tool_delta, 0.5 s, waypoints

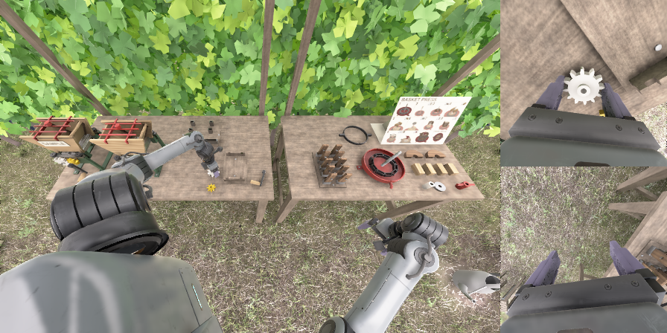R 465 680 76, 0 100 0, -54 0 84, 94. L -222 885 477, 0 100 0, 63 0 -77, 69. Base. Head 57 60. Camera 903, 0 87 50, 100 0 0

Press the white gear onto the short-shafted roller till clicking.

R500500500 L400444411492547460490 B500500500 E500500
